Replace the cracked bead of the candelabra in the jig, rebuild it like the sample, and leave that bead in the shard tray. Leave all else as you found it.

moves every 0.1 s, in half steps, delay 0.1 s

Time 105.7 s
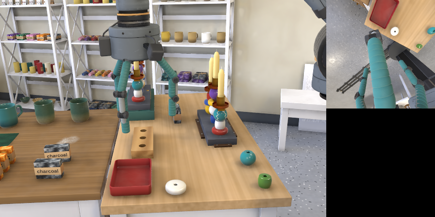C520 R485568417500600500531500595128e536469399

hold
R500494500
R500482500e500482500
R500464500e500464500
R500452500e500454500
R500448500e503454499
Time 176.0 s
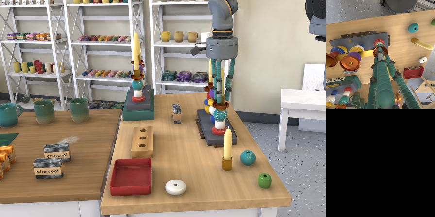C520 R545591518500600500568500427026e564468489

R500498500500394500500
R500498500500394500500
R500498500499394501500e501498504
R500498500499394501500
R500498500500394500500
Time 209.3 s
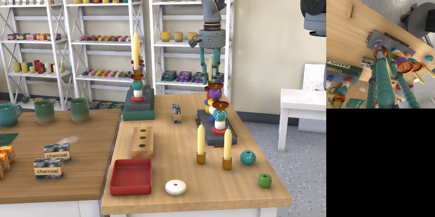C520 R544591565500600500591500459036e568486520

R499500499500606500500
R499500499500604500500
R500500500500606497500
R501500501500606497500
R499500501500602500486
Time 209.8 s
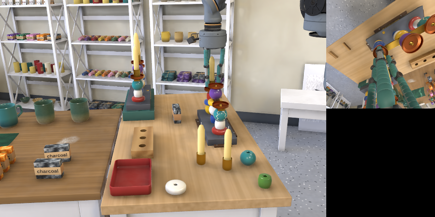C520 R544591565500600500517500401036e567489519

R500500500500580500500
R499500499500548500500
R500500500500486500500
R500500500500428500500
R500500500500398500500
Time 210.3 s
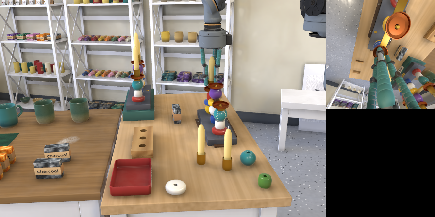C520 R544591565500600500460500408027e567490518

R500500500500394500494
R500498500500394500500
R500498500500396500500
R500498500499396501500
R500498500499396501500
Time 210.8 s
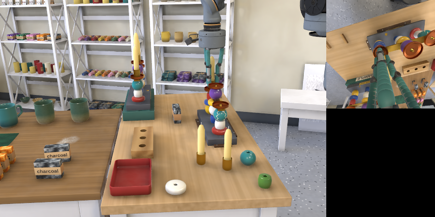C520 R544591565501600500549500413026e567487520

R500498500499396501500
R500498500500396503500
R500498500499396501500
R500498500500396500500
R500498500500396500500
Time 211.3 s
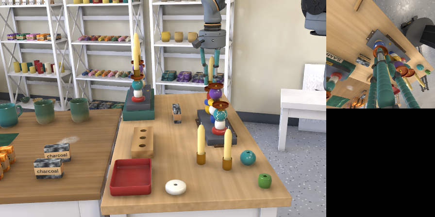C520 R544591565500600500600500491026e568484522

R500498500500394500500
R500498500499394501500
R500496500499396501500
R500496500500396500500
R500496500500396500500
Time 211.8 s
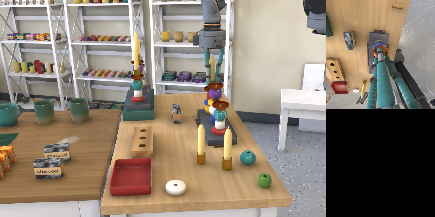C520 R544591565500600500556500583026e570482524

R500496500499396501500e503498500
R500496500499394501500
R500496500501394501500
R500496500501396501500
R500496500500396500500
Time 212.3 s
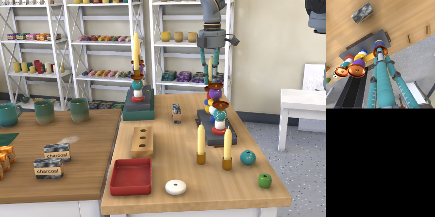C520 R544591565500600500463500593026e570482525

R500496500500396500500
R500496500499396501500
R501496499499402501500
R501500499500438500500
R500500500
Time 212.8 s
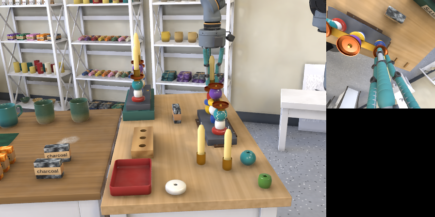C520 R544590565500600500403500524026e572481527

R500500500500496500500
hold
hold
R501492499
R500484503500502500500
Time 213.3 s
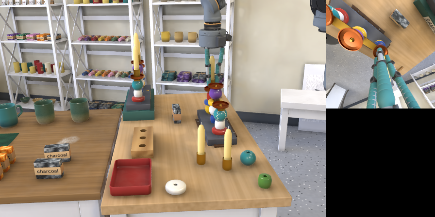C520 R544590565500600500401500514026e572481527

R495480518500512500500
R496482540500522500500
R506494564500536500500
R521510580500546500500
R542526576501550501500
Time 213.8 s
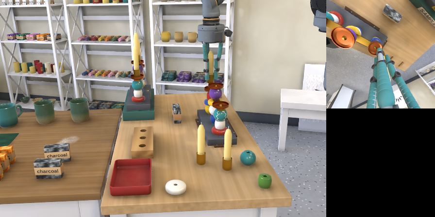C520 R544586573500600500404501530026e573485530

R556542562501550501500
R560558540501550501500
R556572524503552500500
R539580509501550499500
R524582502501548499500
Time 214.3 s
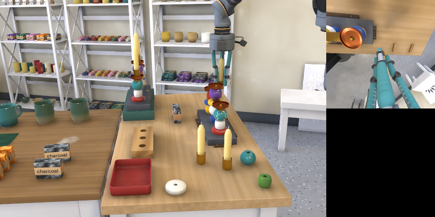C520 R558600587500600499429500570026e581499539

R511574500501540499500
R506562500501530501500
R503550500501516501500
R501542501
R499530501
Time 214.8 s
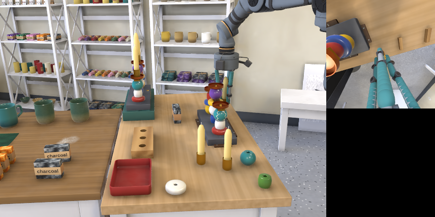C520 R562617587500600499454500589026e583513541

R500520500
R500510500
hold
hold
R500504500500500500514
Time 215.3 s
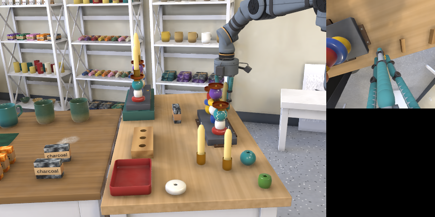C520 R562623587500600500455500589026e583519541

hold
R500502500
hold
hold
hold
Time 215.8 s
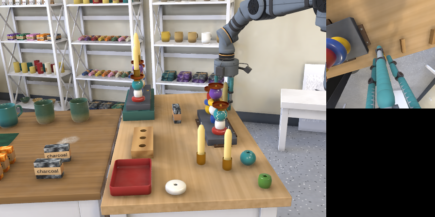C520 R562623587500600500455500589040e583519541

R500482500
R500464500
R500446500
R501440499
R500434500
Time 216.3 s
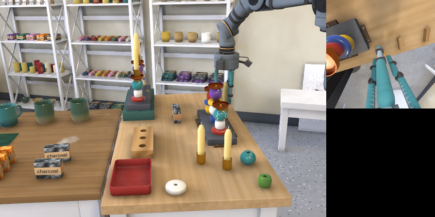C520 R561615587500600500455499589040e583511541

R501436499
R501436499
R500436497
R499436499
R497438497499498499530
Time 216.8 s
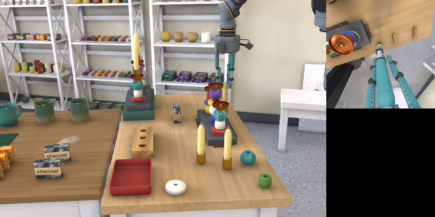C520 R562598587500600501455499589040e583496539

R490444487
R479454473499498499500e482462473
R459468448500494500500
R442482428500492500500
R440496425499492499500
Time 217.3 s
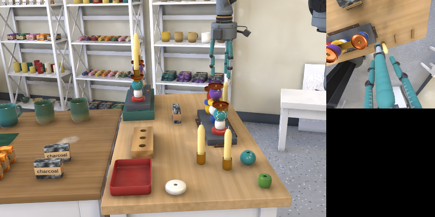C520 R555585579499600500452499587066e580485533

R448508434499494499500
R460524452499496499500
R474534467500496500500
R488538484
R497538494
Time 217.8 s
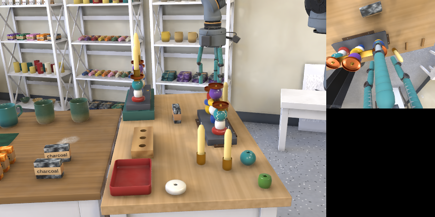C520 R544590565500600500447500585070e570481525

R499530501
R500520503
hold
R501502499
hold
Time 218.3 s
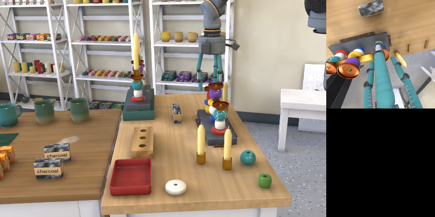C520 R544596565500600500447500585070e569485526

R500500500500500500483
hold
hold
hold
hold
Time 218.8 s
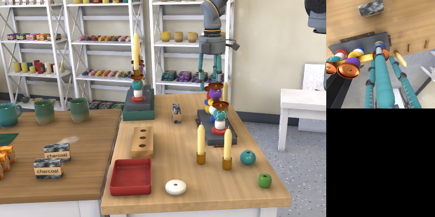C520 R544596565500600500447500585055e569485526

hold
R500500500500500500497
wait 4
R500482500
R499460499
R493432493500502500500
R485420481499506499500
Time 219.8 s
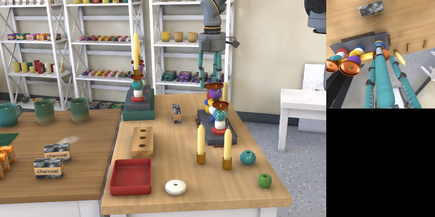C520 R544592565500600500447500585055e570482525

R468430461499510499500
R452454441500512500500
R440482422500514500500
R437504411499514499500
R440520405499514499500
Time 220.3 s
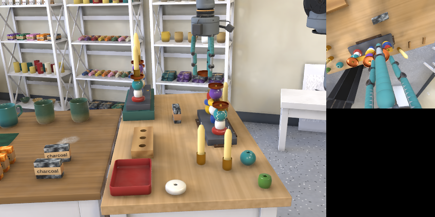C520 R534577553500600500455499590055e566472514

R444528404499514499500
R450534404500514500500
R453538404499514501500
R456542404499514501500
R457544403500514500500
